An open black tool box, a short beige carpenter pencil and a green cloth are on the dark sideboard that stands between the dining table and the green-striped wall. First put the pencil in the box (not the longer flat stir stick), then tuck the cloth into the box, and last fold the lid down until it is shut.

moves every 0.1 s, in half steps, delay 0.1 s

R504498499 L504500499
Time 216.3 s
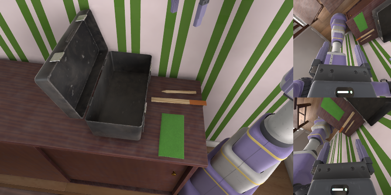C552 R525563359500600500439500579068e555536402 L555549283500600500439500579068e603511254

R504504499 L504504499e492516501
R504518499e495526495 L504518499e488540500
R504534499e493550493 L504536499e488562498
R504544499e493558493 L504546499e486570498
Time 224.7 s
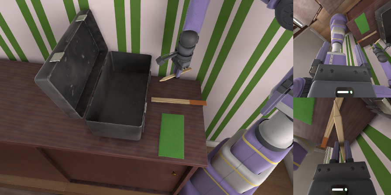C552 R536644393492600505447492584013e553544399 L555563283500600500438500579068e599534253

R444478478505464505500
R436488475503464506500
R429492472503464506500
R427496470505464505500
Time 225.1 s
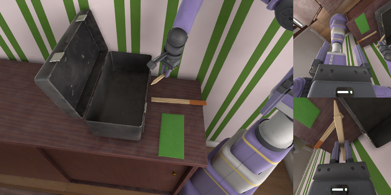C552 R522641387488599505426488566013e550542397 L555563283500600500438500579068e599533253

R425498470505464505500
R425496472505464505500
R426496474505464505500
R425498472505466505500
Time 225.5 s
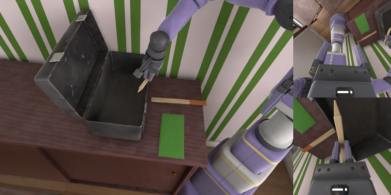C552 R504640381484599505411483543013e553557400 L555563283500600500438500579068e599533253

R425498468505466505500
R428498466505464505500
R443498472505470505500
R461498481505480503500
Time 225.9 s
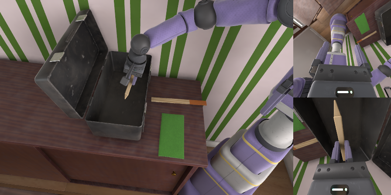C552 R488640374481598502404481518013e550575389 L555563282500600500438500579068e599533253

R482496490502490502500
hold
hold
R504498499
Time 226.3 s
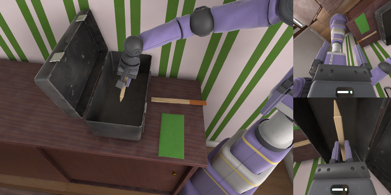C552 R484640373480598502403480511013e547577383 L555563283500600500438500579068e599533253

hold
hold
hold
hold
R508496501
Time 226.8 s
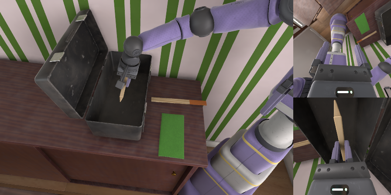C552 R483640373480598502403480511013e547577382 L555563283500600500438500579068e599533253

R512494500
hold
hold
R506496499
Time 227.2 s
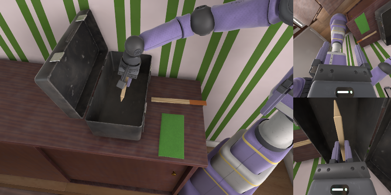C552 R484640373480598502403479511013e547577384 L555563283500600500438500579068e599533253

hold
hold
R504502499 L504504499
R504514499e497520492 L504516499e494522503
R506528499e497536496 L504530499e492540503
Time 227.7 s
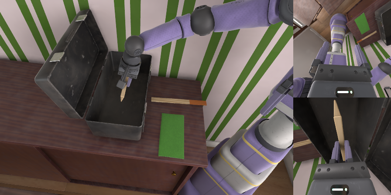C552 R484640373480598502403480511013e547577383 L555564283500600500438500579068e599534253

R506538501e499546494 L504542499e492548501
R504548501e498550486 L504550499e492552499
R504544499e496548488 L504546499e492548501
R506538499e497544494 L506542499e494546501
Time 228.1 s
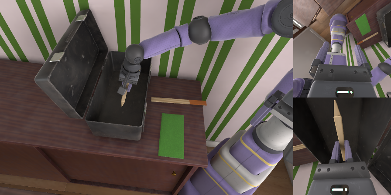C552 R484650373480598502403480511013e547586383 L554573282500600500438500579068e598544252

R506536499e497542494 L506538501e494544501
R506536499e497542492 L504538501e492542501
R504534499e497540494 L504534499e492538503
R504536501e495542495 L504536499e494542501
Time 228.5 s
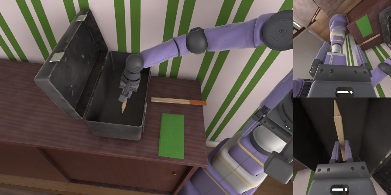C552 R485659373480598502403480511013e547596383 L555583282500600500438500579068e598554251

R504534499e497542496 L504538499e492542501
R506536499e497542496 L504538499e492544501
R506536501e497542496 L504536499e492542501
R504532499e497542496 L504536501e492542501
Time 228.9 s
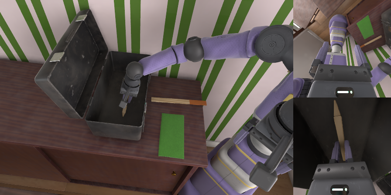C552 R484668373480598502403480511013e547605383 L555591282500600500438500579068e597563251

R504524499e496538501 L506528501e492538503
R504514499e498526500 L506516501e492526503
L504504501
hold
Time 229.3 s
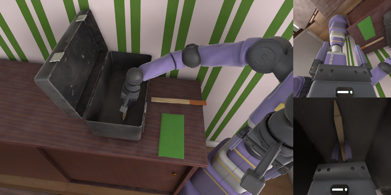C552 R484674373480598502403479511013e547612385 L555597283500600500439500579068e596571250

hold
R506498499
hold
R504500501
R504504501
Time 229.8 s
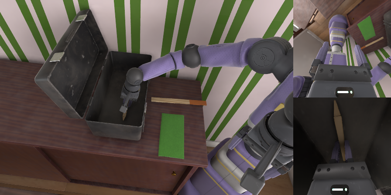C552 R484674373480598502403479511013e547612385 L555597283500600500438500579068e596571250

R506508499
R506510499
R504506499
R504502499
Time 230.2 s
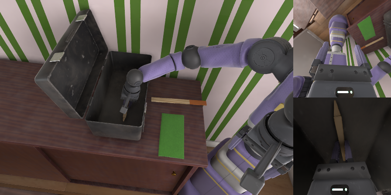C552 R485676373480598502403480511013e547613384 L555597283500600500438500579068e596571250

hold
hold
hold
R504496499500500502515
hold
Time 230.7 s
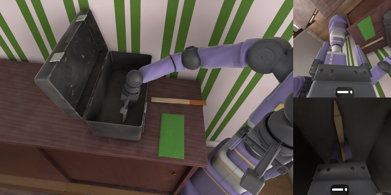C552 R484676373480598502403480511013e547613383 L555597283500600500438500579068e596571250

R504498499500500500500
hold
R506488499
R508472501
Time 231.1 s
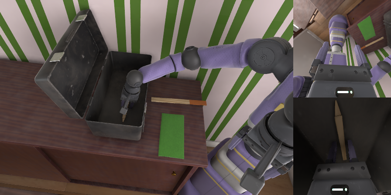C552 R484676373479598502403479511028e547613383 L555597283500600500438500579068e596571250

R508450501
R508420501
R510400499
R512394498
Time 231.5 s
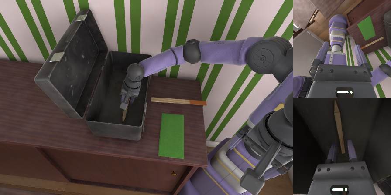C552 R485665373479598502403479511028e548608389 L555597283500600500438500579068e596571250

R520398495500506500504
R534410485498516498500
R549432473495526497510e506458517
R560464465495532497500e509500509
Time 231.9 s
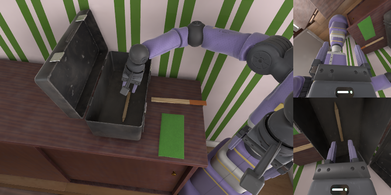C552 R488644370479598503404479517032e549594395 L555597283500600500438500579068e596571250

R564486465495536497505
R562496467493538497500
R562500465493538495505 L504498499
R561500463495536495500
